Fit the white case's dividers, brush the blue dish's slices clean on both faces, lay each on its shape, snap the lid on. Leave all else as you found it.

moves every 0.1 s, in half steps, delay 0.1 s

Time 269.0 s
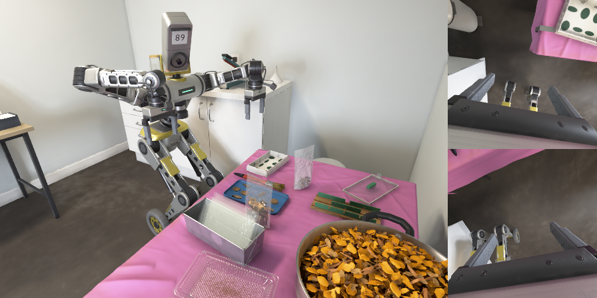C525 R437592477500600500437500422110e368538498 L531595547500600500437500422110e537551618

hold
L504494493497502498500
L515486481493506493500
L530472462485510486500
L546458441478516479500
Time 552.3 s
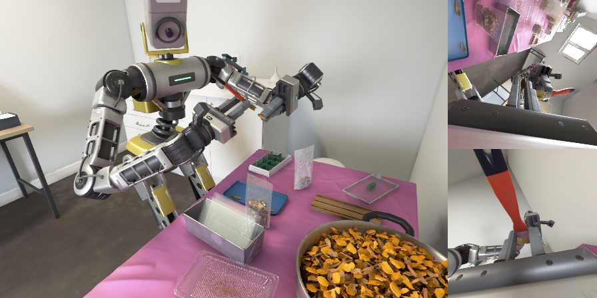C525 R510542421574464558567525430025e405592402 L524560430429545446485415449009e549572520

R485462471474490526500e486408424 L510556564547478497500
R481464464468488534500 L513568575554472495500
R479466460467488536500 L514572581558466492500
R482474469474490528500 L515572584556462491500
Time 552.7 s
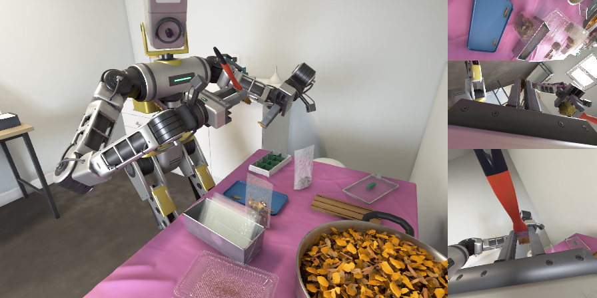C525 R506534414573492568567525430025e404571387 L526572444440566454495440420009e552571534

R487484480483494518500 L516574582554460490500
L514574581551458488500
L514572581548456486500
R500500500 L515572579545452482500
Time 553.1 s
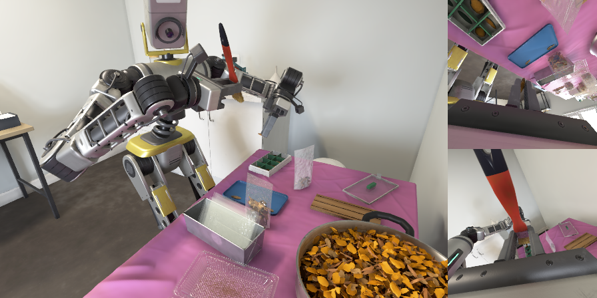C525 R504531410571508570567526430025e405565385 L529589462459586468520475405009e553568548

L516574578544450481500
L517576576539448478500
L517578573535448475500
L513576564531450475500
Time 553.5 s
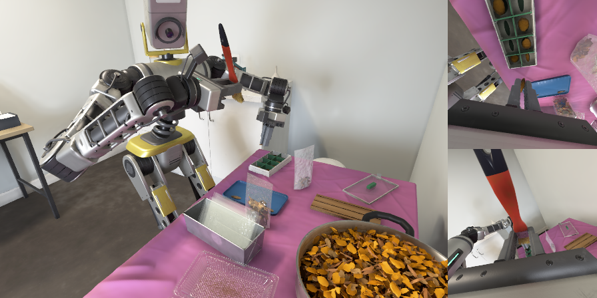C525 R504531410571507570567526430025e405565385 L533605480483598486554497416009e551567558

L512572551525454476500
L506558530515470484500
L502540511507486493500
L502520501
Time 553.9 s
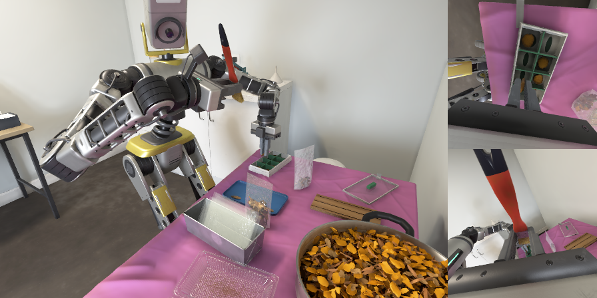C525 R504531410571507570567526430025e405565385 L535620489500600499575500434009e549571560

hold
L500500500500500500500
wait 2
L498508499
L498518499500502500500
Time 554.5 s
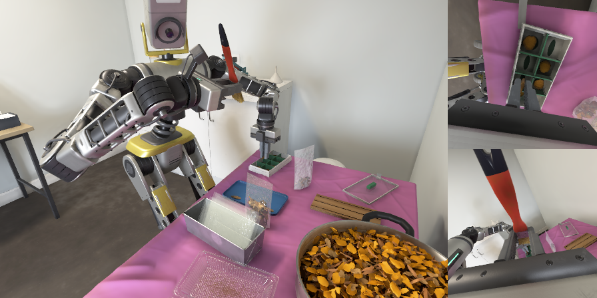C525 R504531410571507570567526430025e405565385 L535621489500600500576500435009e548571560

L500524500
L502524501
L500522500
L500520500
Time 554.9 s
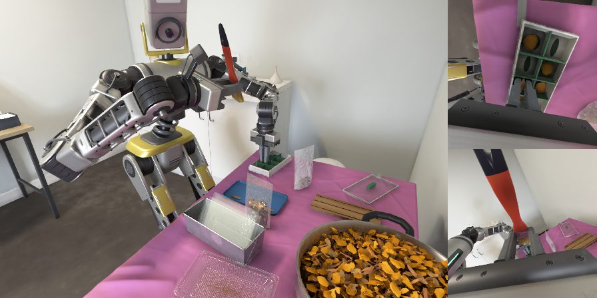C525 R504531410571507570567526430025e405565385 L535626489500600500575500434009e547573560

L500512500
hold
hold
L500500500500500500507
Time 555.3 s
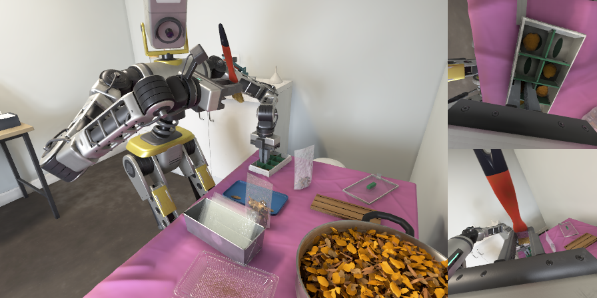C525 R504531410571507570567526430025e405565385 L535629489500600500575500434009e547573560

hold
hold
hold
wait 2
L500484500
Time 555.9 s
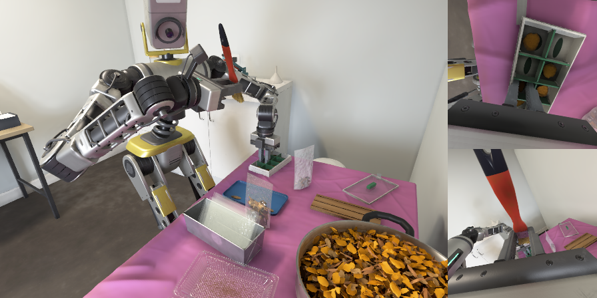C525 R504531410571507570567526430025e405565385 L535629489500600500575500434016e547574560

L501468498500502500500
L497454491500512500500
L487446480499528502500
L473448454497546501500e518496443
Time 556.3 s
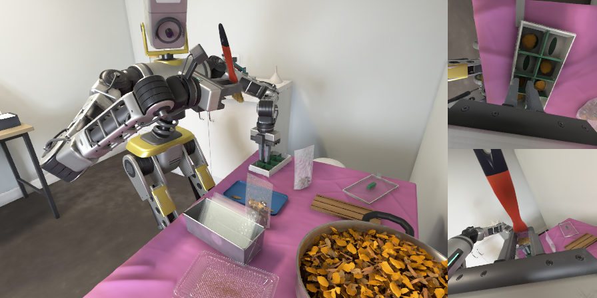C525 R504531410571507570567526430025e405565385 L534621487500600500571500429016e549572557

L461458429497560501540e518504411
L455472415499566502540
L453482412497568501540e505498393
L451490411497568501528e504484395
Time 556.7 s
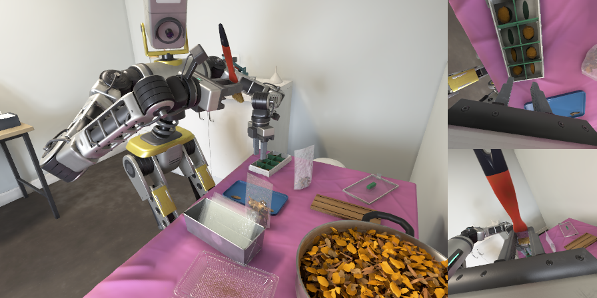C525 R504531410571507570567526430025e405565385 L526613472499600499532499405061e552572536

L451498411497566501500e495486399
R500500500 L453506412496566499500
L453512412496566499500
L457524419496564499500
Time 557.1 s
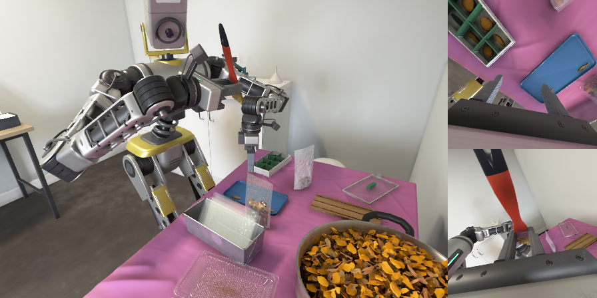C525 R504531410571507570567526430025e405565385 L515613452498600497481497402080e548570514

L462534430496558499500
L478536457496542499500
L492532483497522501500
L498520499499508502500
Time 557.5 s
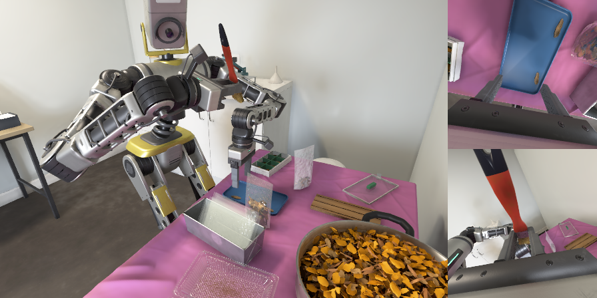C525 R504531410571507570567526430025e405565385 L509620439497600496446495416080e544572505

hold
L500500500498500499500
hold
hold
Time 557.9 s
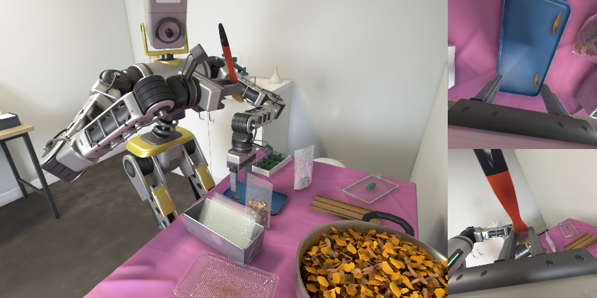C525 R504531410571507570567526430025e405565385 L508621439497600495444495417080e544572505

L502512501
L502522501
L500524500
L500522500
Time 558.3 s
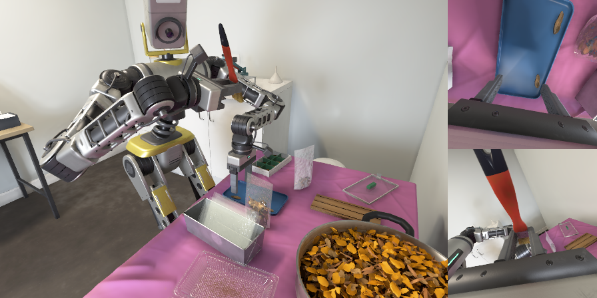C525 R504531410571507570567526430025e405565385 L509624439497600495444495417080e543574506

L500520500
L500516500
L500510500
L500504500
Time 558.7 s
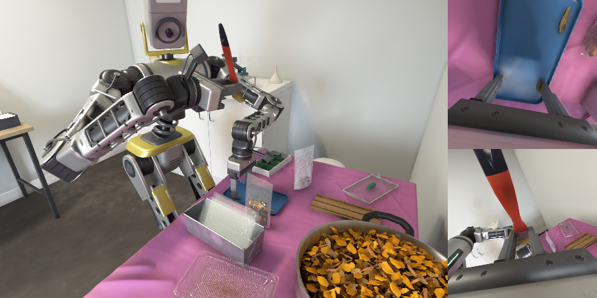C525 R504531410571507570567526430025e405565385 L508628439497600495444494417080e542575506

hold
hold
L500504500503500499500
hold
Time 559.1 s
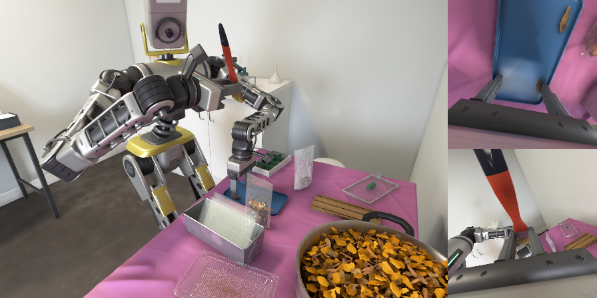C525 R504531410571507570567525430025e405565385 L508628439497600495444494417080e542575506

hold
hold
L500504500500500500494
hold
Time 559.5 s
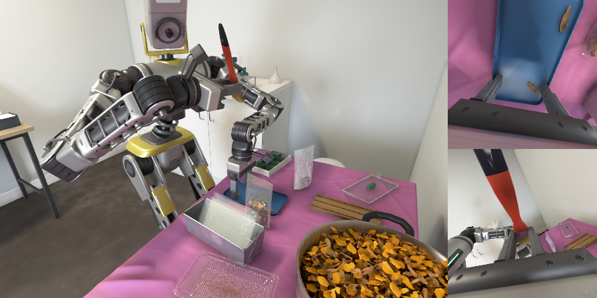C525 R504531410571507570567526430025e405565385 L508628439497600497444496417078e542575506

hold
L499502502499500502494
hold
hold
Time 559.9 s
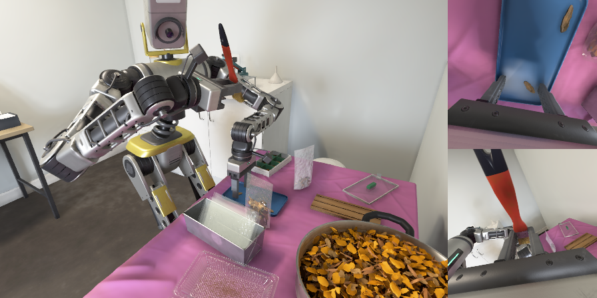C525 R504531410571507570567526430025e405565385 L509629439497600496444496417068e542575506

L500504500500500500494
hold
L500502500
L500494500499500502500
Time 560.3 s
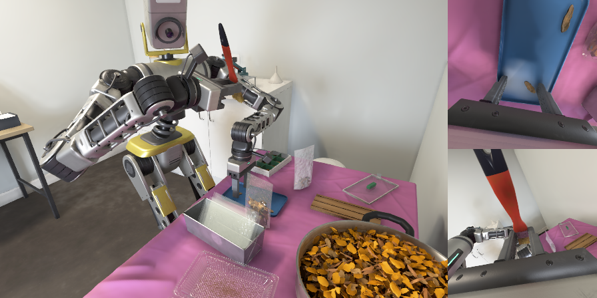C525 R504531410571507570567525430025e405565385 L508629439498600497444496417061e542575506

L500486500
L500476500e508484498
L500472500
L500474500
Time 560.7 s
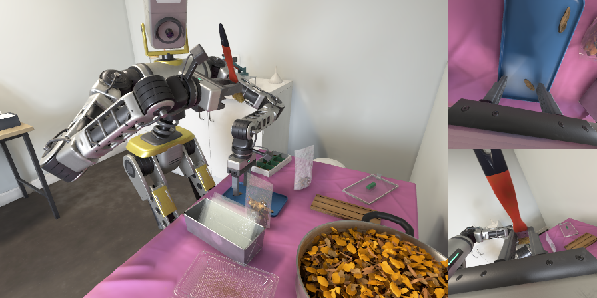C525 R504531410571507570567526430025e405565385 L509625439497600496444495417062e543572505

L499480502
hold
L501496498
hold
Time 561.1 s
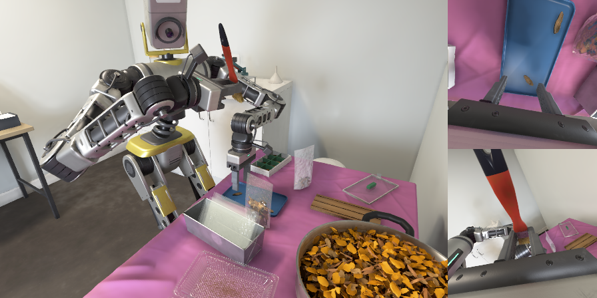C525 R504531410571507570567526430025e405565385 L508622439497600496444495417062e544572505

L500500500
L500500500500504500462
L500492500501522498500
L500480500499546497500
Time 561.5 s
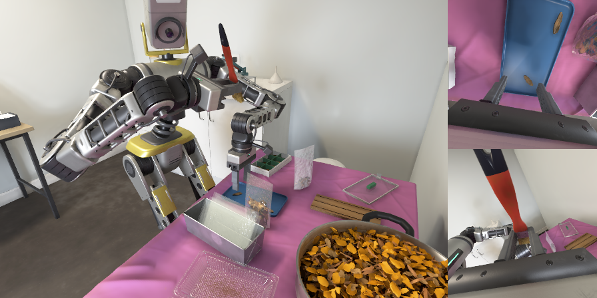C525 R504531410571507570567526430025e405565385 L508621439497600496441495419041e544571505

L498470499499572497500
L498466499499590497500
L495464497501596496500
L489464495499598494500
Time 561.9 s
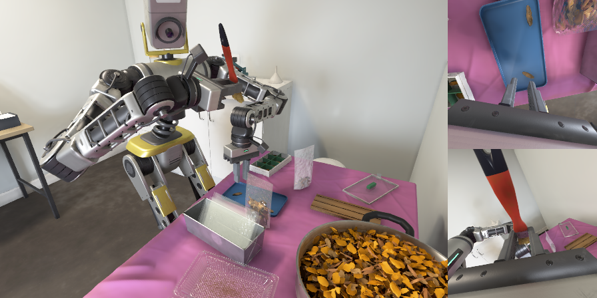C525 R504531410571507570567526430025e405565385 L508615439498600497407497464024e546564502

L485478490499600497500e500468478
L482496488501600498500e494476477
L486516488499598497500e492488480
L490532493499598497500
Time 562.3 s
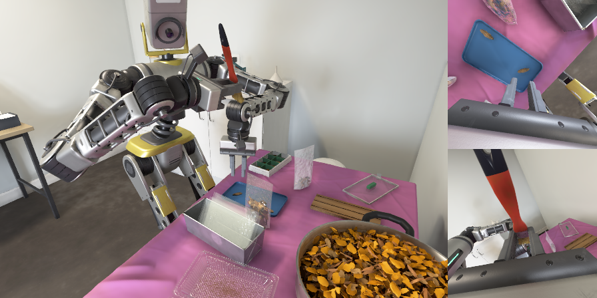C525 R504531410571507570567526430025e405565385 L505611437499600499407499538024e545559498

L495538497501600498500
L497538498501596498500
L498534499501572498500
L500526500500546500500
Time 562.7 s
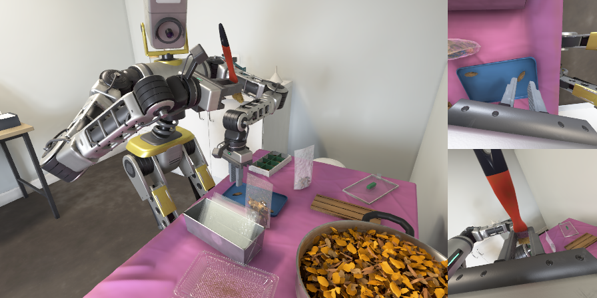C525 R504531410571507570567526430025e405565385 L504619436500600500455500589024e543560496

L502514501500524500500
hold
L500500500
hold
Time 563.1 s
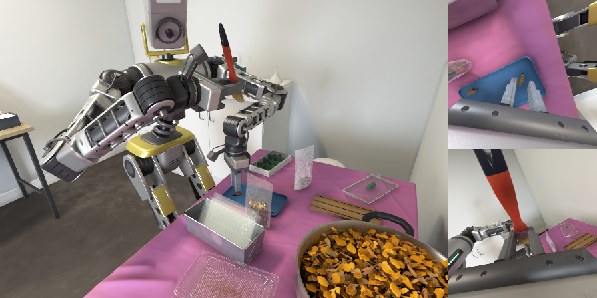C525 R504531410571507570567526430025e405565385 L504622436500600500469500595024e543561496

L500502500
L501510498
L503520499500498500500
L501524498
L500526500
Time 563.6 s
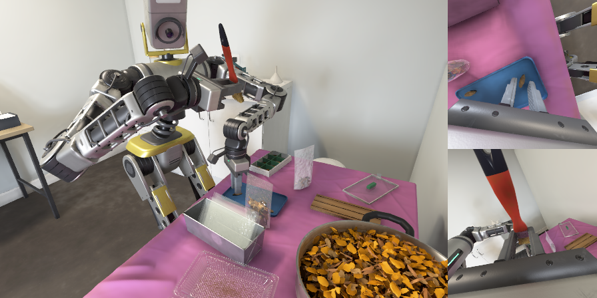C525 R504531410571507570567526430025e405565385 L504626436500600500468500595024e543563496

L500524500
L500520500
hold
L500506500
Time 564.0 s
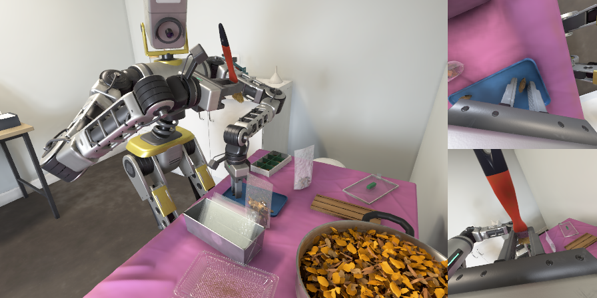C525 R504531410571507570567525430025e405565385 L504629436500600500468500595024e542564496

L500506500500500500500
hold
hold
L500504500
L500502500
hold
hold
L500502500500500500486
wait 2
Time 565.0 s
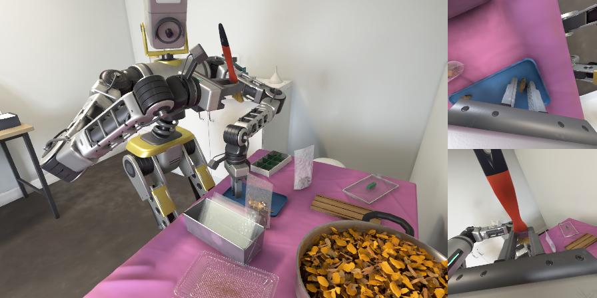C525 R504531410571507570567526430025e405565385 L504629436500600500468500595011e542564496

hold
L500502500500500500497
hold
hold
hold
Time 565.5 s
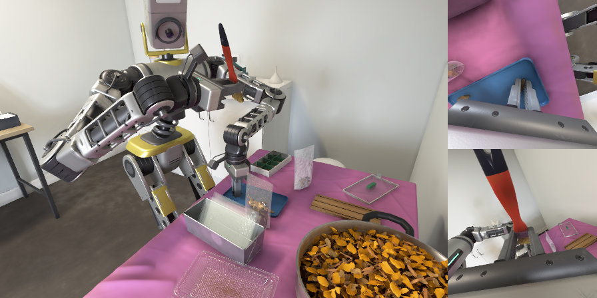C525 R504531410571507570567525430025e405565385 L504629436500600500468500595008e542564496

L500486500
L500466500
L500446500497508505500e514470504
L503434499493516510500
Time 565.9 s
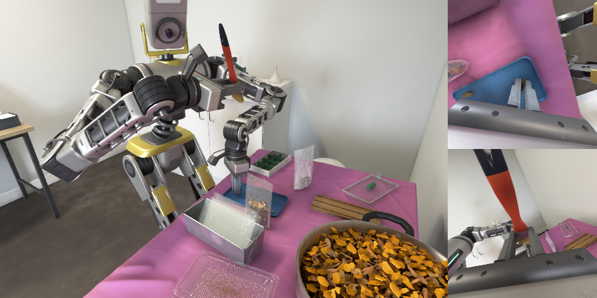C525 R504531410571507570567526430025e405565385 L504622436499600499471500596008e544561497

L507416497489530517500
L511402498485542523500
L517396499478546526500
R502500501 L519396500476546525500
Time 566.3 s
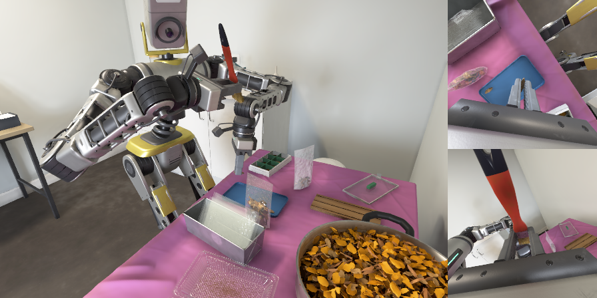C525 R504531410571507570567526430025e405565385 L507602436481598490498510599008e550554505

R509504504 L520396499475546524500
R521508509 L520396499471546522500
R538516518 L524396499468544520500
R555524526 L524396499466544519500e512480525
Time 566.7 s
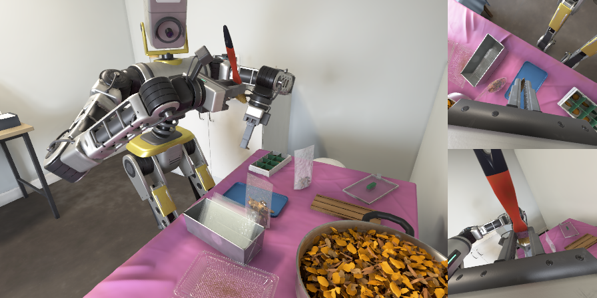C525 R508533412570507571567526430025e409566385 L511578436460589479528533590008e555550513

R557530533 L524398499466540519500
R548532536e532510506 L522404500467536517500
R531526530 L516430501473528511500
R514518519 L510456499481516507500
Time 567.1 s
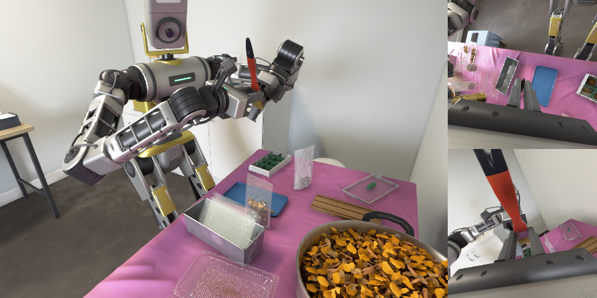C525 R519539419571507570567525430025e416569387 L516558436444578472544557569008e556546515

R506510509 L504480501491508503500
hold
R500500500
hold
hold
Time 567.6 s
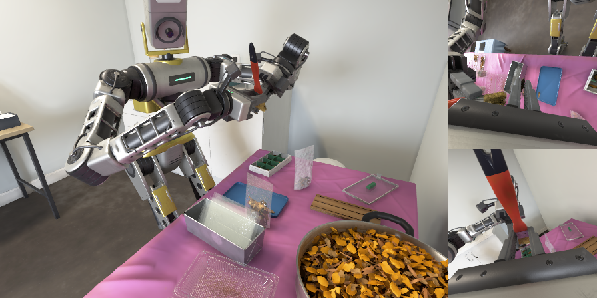C525 R520541421571507570567525430025e417570387 L517555436442576471546560565008e556547516

hold
R513514520
R524526537
R514528533
R496524517
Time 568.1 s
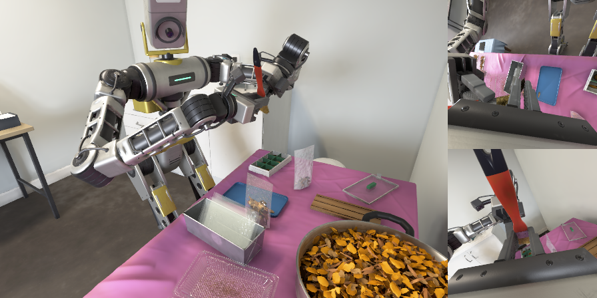C525 R523545426571507570567526430025e419572388 L517556436442576471546560566008e556547516

R486522503
R488520497
R493518500
R496514502
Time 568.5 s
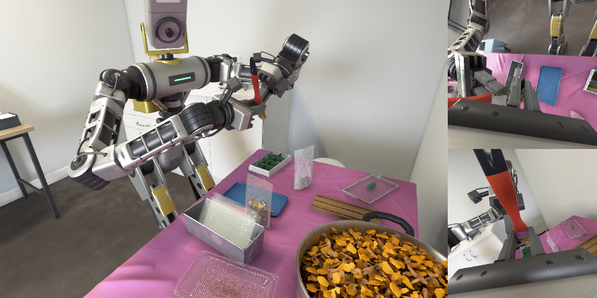C525 R520549427571507570567526430025e415575389 L517556436442576471546560566008e556547516

R496500495
R493490488
R498498496
R504508508
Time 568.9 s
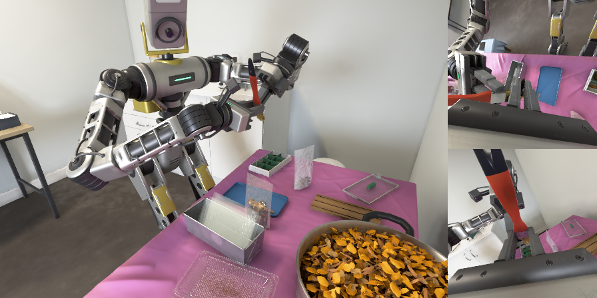C525 R519549426571507570567525430025e415575389 L517556436442576471546560566008e556547516

R502502504
R494492494
R497498498
R504508508
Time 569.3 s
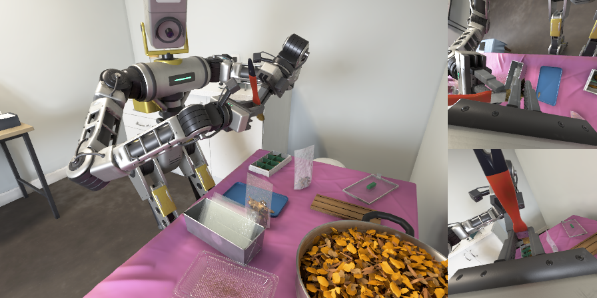C525 R519549426571507570567525430025e415575389 L516556436442576471546560566008e556547516

R503502502
R496492492
R498498496
R504508508
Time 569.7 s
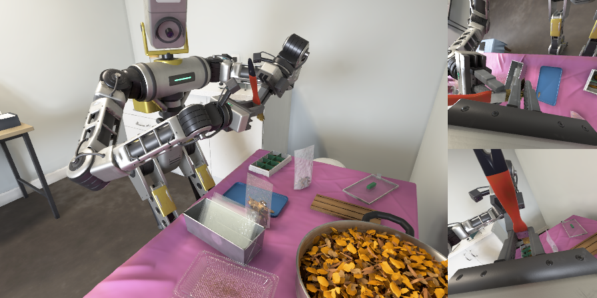C525 R519549426571507570567525430025e415575389 L516556436442576471546560566008e556547516

R502502504
R496492492
R498498496e497490493
R504508508e501498498
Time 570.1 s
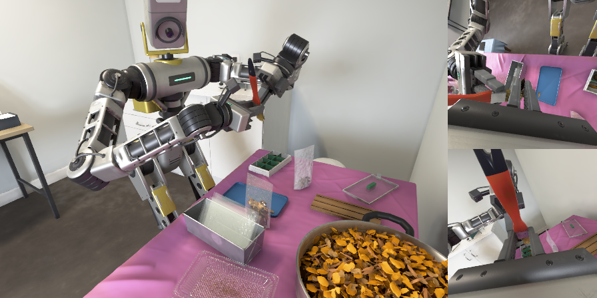C525 R519549426571507570567525430025e415574389 L517556436442576471546560566008e556547516

R501502503
R496492492
R499498497
R504508508
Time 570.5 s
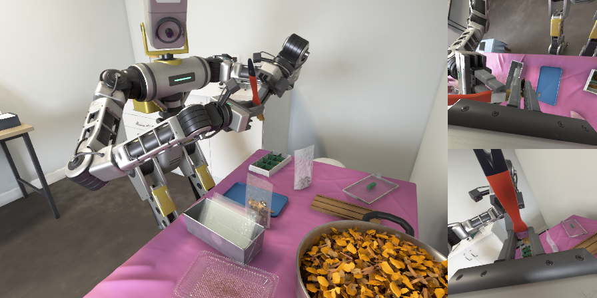C525 R519549426571507570567525430025e415574389 L517556436442576471546560565008e556547515

R501502503
R496490492
R499498497
R504510508
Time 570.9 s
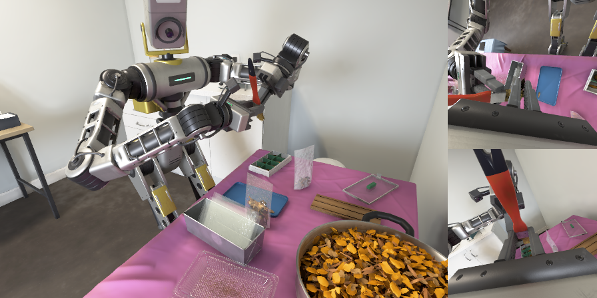C525 R519549426571507570567525430025e415574389 L517556436442576471546560565008e556547515

R501502503
R496490492
R499498497
R504510508
